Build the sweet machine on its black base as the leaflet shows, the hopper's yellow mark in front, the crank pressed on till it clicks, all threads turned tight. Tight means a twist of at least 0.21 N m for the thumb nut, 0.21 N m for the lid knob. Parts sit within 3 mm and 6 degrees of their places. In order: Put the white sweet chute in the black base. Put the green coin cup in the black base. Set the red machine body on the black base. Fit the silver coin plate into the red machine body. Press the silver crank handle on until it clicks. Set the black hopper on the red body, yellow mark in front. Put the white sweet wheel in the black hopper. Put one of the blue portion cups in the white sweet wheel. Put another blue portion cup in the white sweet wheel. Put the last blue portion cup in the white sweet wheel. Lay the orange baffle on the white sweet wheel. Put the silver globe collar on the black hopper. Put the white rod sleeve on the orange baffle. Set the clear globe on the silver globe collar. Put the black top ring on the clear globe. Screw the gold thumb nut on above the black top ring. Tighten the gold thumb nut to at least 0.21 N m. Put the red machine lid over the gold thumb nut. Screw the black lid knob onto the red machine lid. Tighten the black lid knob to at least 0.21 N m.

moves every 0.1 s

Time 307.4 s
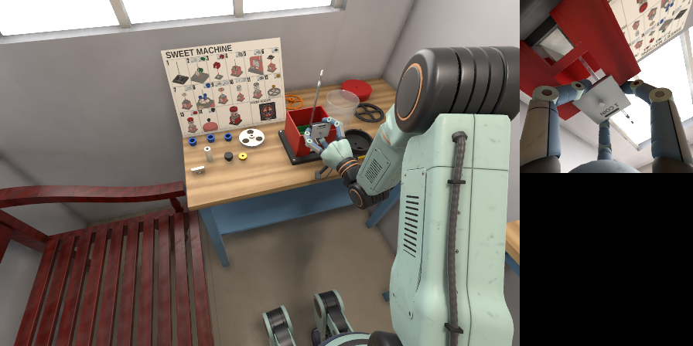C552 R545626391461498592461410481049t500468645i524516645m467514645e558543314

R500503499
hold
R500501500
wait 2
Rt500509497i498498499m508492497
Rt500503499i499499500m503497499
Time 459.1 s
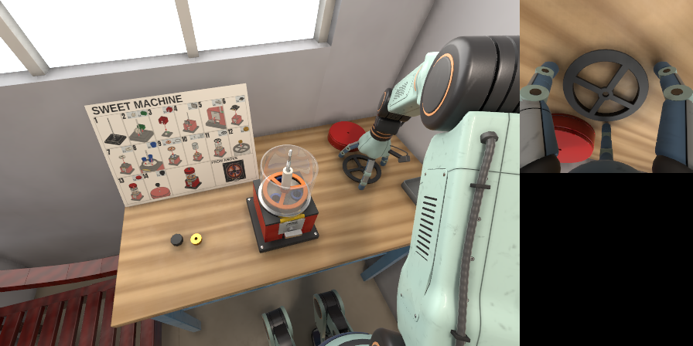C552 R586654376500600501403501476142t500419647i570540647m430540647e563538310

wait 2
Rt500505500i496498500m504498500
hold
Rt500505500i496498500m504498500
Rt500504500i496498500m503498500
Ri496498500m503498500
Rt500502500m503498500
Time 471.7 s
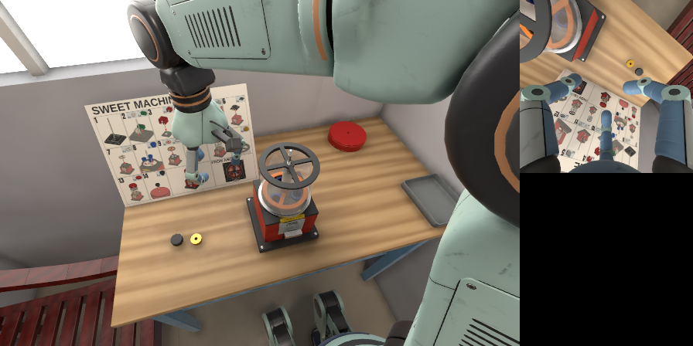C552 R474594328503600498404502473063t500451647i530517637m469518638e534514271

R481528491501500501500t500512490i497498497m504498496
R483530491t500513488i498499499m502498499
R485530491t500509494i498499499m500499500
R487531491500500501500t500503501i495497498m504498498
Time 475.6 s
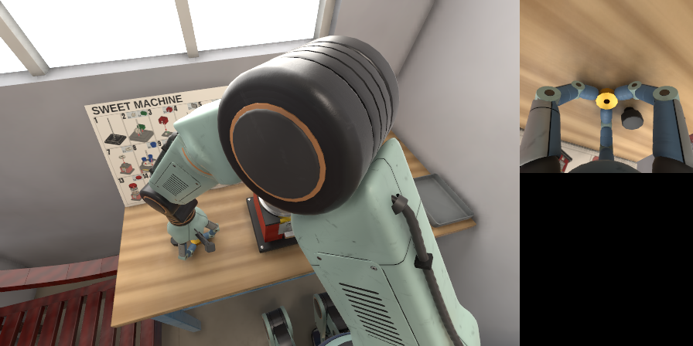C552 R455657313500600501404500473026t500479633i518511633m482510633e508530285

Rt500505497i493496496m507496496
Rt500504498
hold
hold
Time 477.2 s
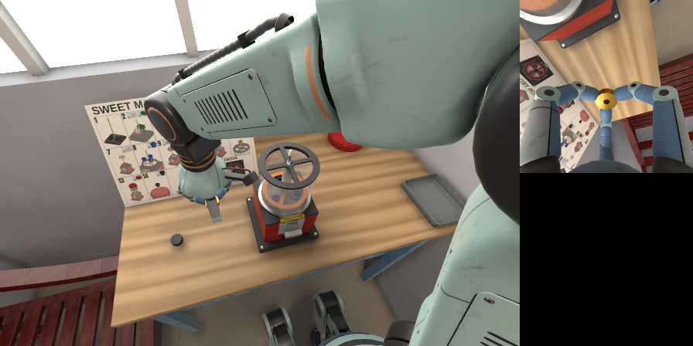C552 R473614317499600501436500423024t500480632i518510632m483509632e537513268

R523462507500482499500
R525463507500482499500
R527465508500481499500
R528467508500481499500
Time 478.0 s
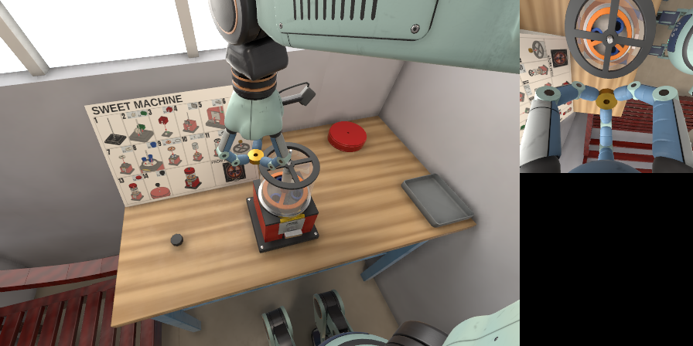C552 R499583325499600501491501400024t500480632i518510632m483509632e550508254

R534488512500483499500
R532495511500485499500
R524501508500489499500
R515504506500493499500
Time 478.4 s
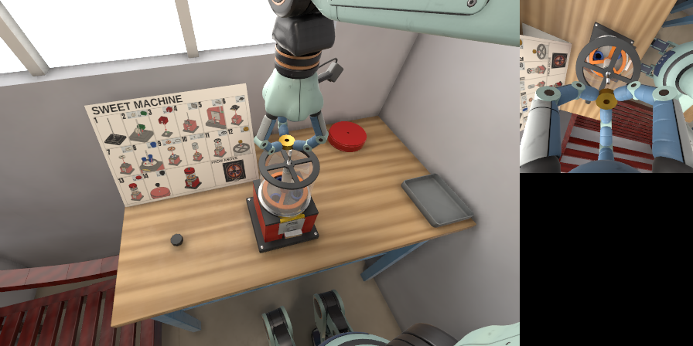C552 R512580329500600500513500401024t500480632i518510632m483509632e550508251

R507503503500496499500
hold
hold
hold
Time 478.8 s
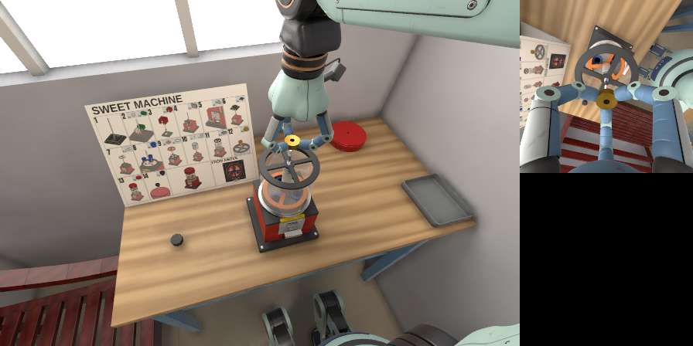C552 R514581330501600500516500401024t500480632i518510632m483509632e550508251

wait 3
R500501500
R500504500
R500505500
R500505500
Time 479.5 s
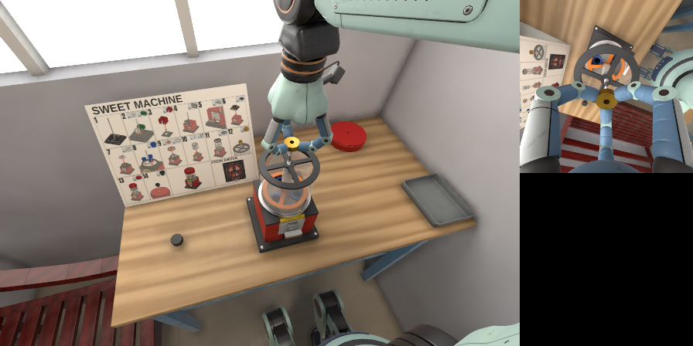C552 R514582330501600500516500401024t500480632i518510632m483509632e550508251

R500506501
R500506501500500501500
R500505500
R500505499
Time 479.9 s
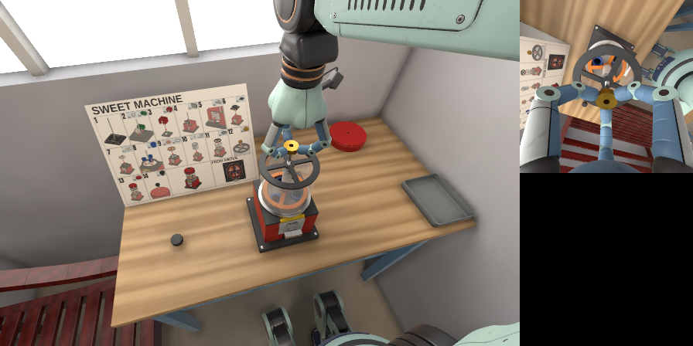C552 R514585330500600500516500401024t500480632i518510632m483509632e550508251

R500506500
R500506501
R500505500
R500505500
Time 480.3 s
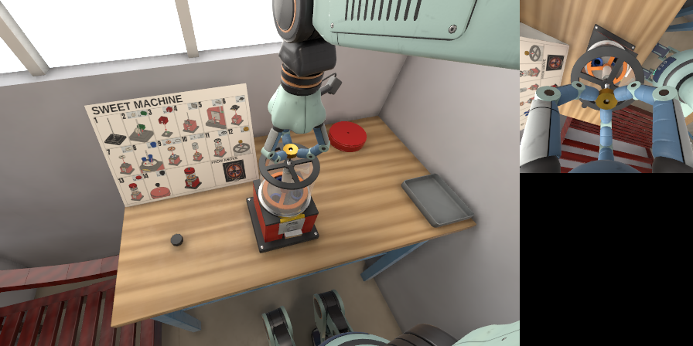C552 R514587330500600500516500401024t500480632i518510632m483509632e550508252

R500506500
R500506500t500503499i493497496m505496496
R500505500
R500505500
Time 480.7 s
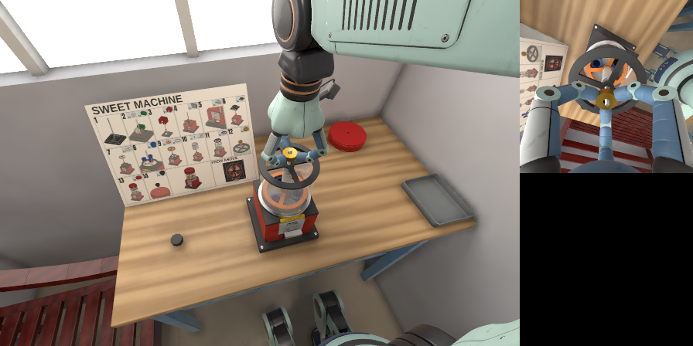C552 R514590330500600500516500401024t500479632i517510632m483509632e549508252

hold
R500501500
hold
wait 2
R500502500
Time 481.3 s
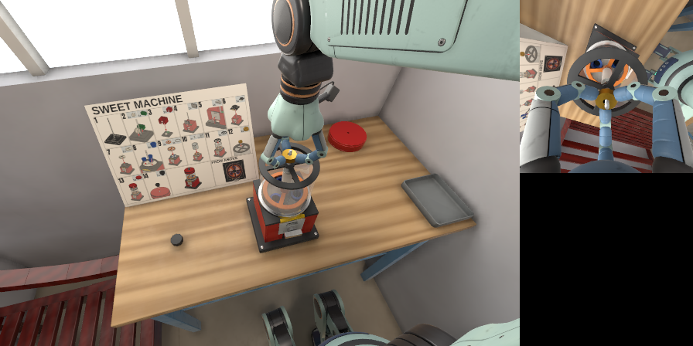C552 R514591330500600500516500401024t500479632i517510631m482508632e549508252

R500504500
R500505500i495496496m506498496
R500505500
R500504500
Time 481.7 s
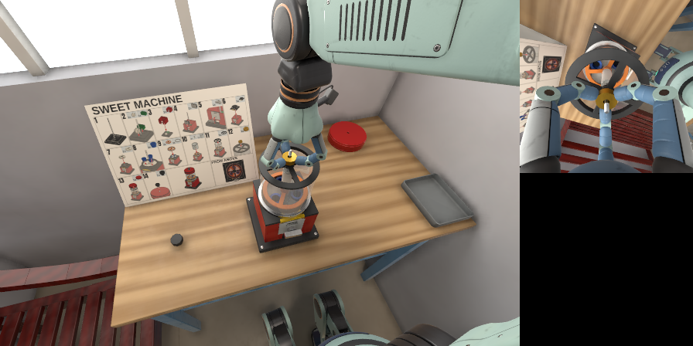C552 R514593330500600500516500401024t500480632i518510631m483509631e549508253

R500500500
hold
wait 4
R500500500500504500500
R500500501500523500500t500505497i491495495m508497496
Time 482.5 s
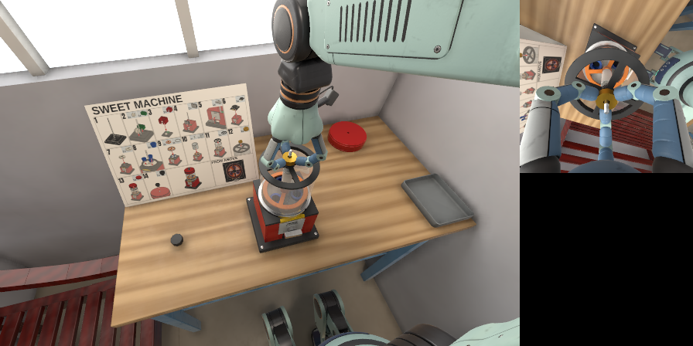C552 R514593330500600500514500401024t500480632i518510631m483509631e549508253

R500500501500543500500t500506497m509496496
R500500500500553500500t500505497m508496496
R500500500499555500500
R500500500499555500500t500506497i490495494
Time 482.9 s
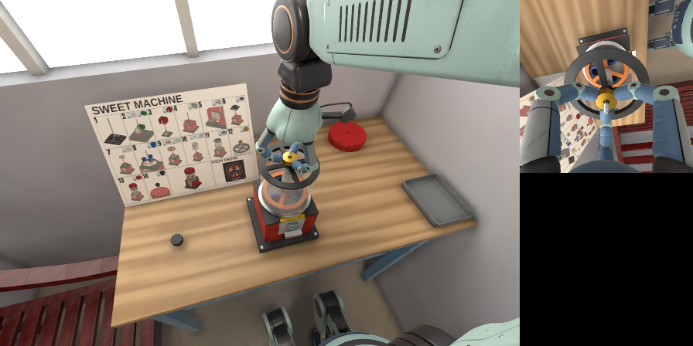C552 R514593330500600500445500416023t500480632i518509631m483509631e549508253

R500500500500556500500
R500500499500556500500
R500500499500555500500
R500500499500555500500
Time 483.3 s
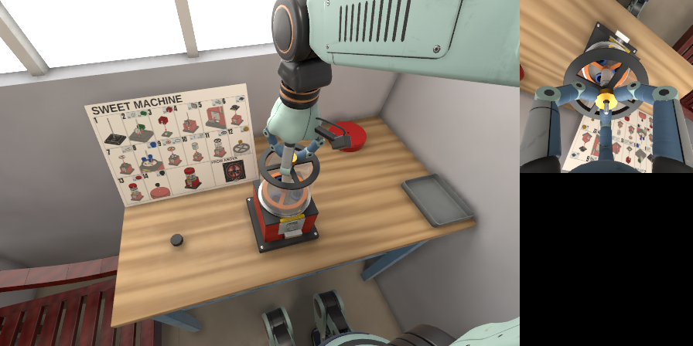C552 R514593330500600500401500484023t500480632i518509631m483509631e549508252

R499500499500555500500
R499500499499556501500
R499500499499556501500
R499500499500556500500
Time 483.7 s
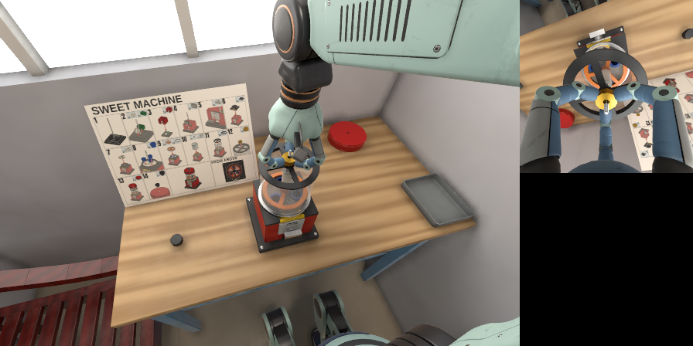C552 R514593330500600500422500562023t500480632i517509631m483508631e549508253

R499500499500555500500
R499500499500555500500
R498500499499555500500
R498500500500555501500
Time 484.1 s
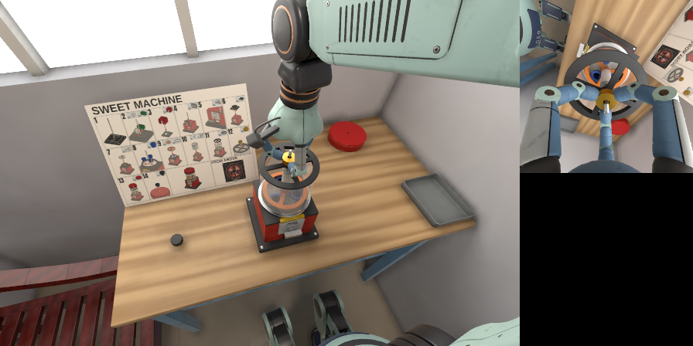C552 R514593330500600500492500600023t500480632i517510631m482509631e549508253

R498500500500555501500m510496495
R498500500500555500500
R498500500500555500500
R498499500500555501500
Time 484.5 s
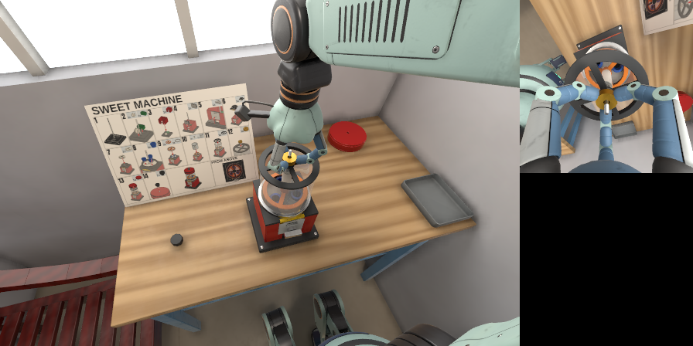C552 R514593330500600500568500574023t500480632i517510631m483509631e549508253

R498499500500556501500
R499500501500556500500
R499500501500555500500
R499499501500555500500
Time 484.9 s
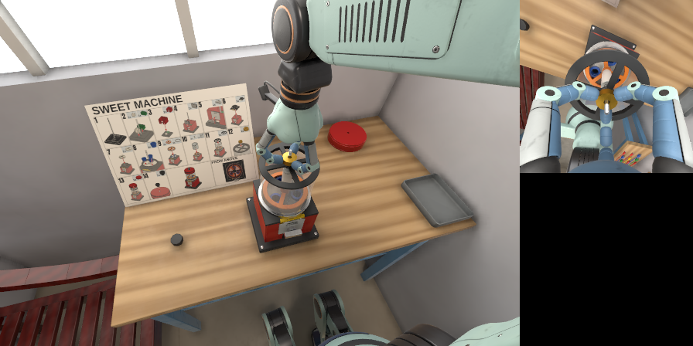C552 R514593330500600500600500499023t500480632i517510631m483509632e549508253

R499500501500555500500t500504498i493496496m507496496
R499500501500555500500t500501499i497498499m503499499
R499499501500548500500t500499500i501500500m499500500
R500500500501510500500t500497500i502501500m497501500
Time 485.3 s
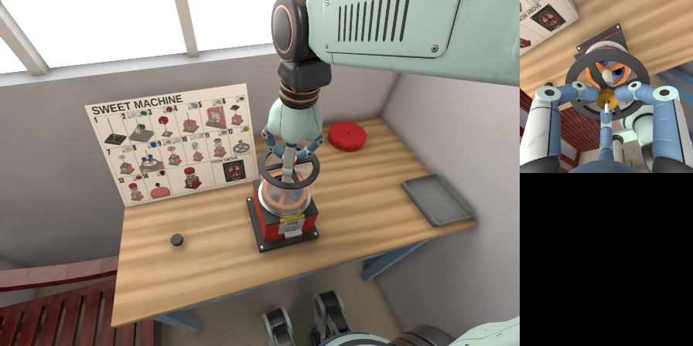C552 R514593330500600500570500429025t500480632i518511632m483510632e549508253

R500500500501468500500t500495500i504502500m495502500
R500500500500448500500
R500500501500445500500
R500500500500445500500t500498500m499501500
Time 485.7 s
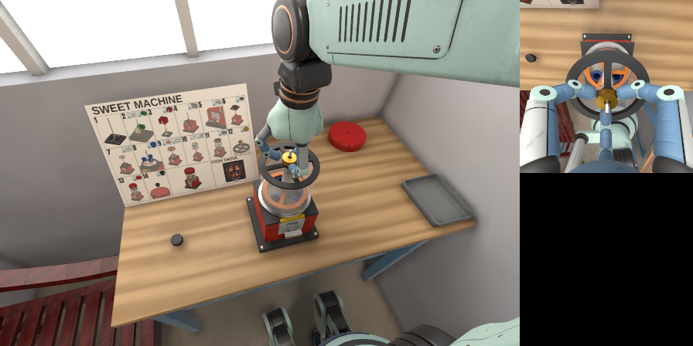C552 R514593330500600500599500483034t500475632i522512632m478512632e549508253

R500500500500444500500m499501500
R500500500500443500500
R500500500500445500500i501501500
R500500500500445500500
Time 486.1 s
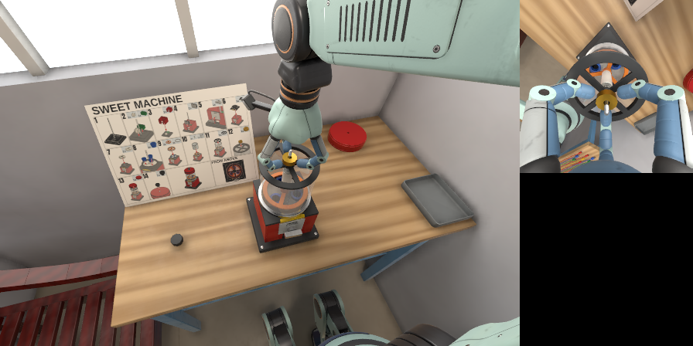C552 R514593330500600500578500562036t500474632i522513632m477512632e549508253

R500500500500445500500m500501501
R500500500500445500500i500500501
R500500500501444500500
R500500500501444500500
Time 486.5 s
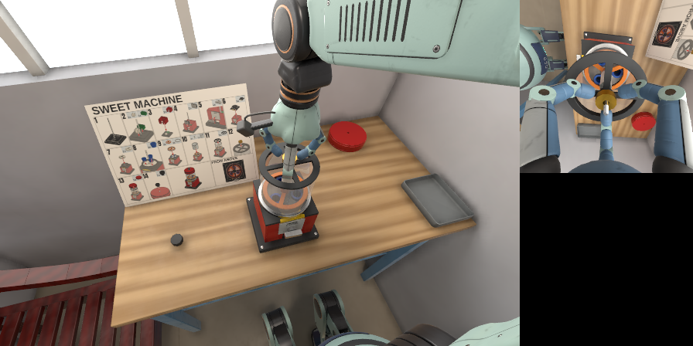C552 R514593330500600500507500600037t500474632i523513633m477513633e549508252

R500500500500444500500
R500500500500444499500
R500500500500445499500
R500500500500444500500
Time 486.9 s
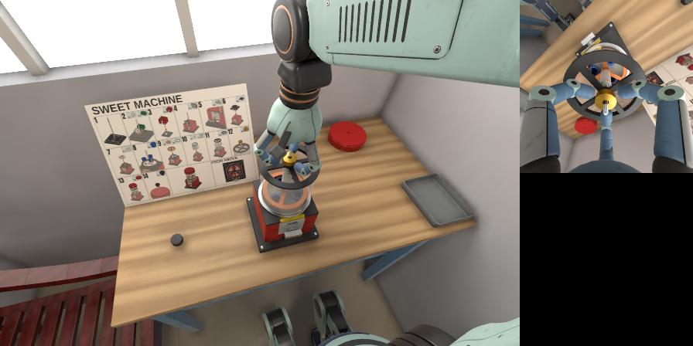C552 R514593330500600500431500572037t500474632i523513633m477513633e549508253

R500500500500445500500
R500500500500445500500
R500500500500444500500
R500500500500444500500
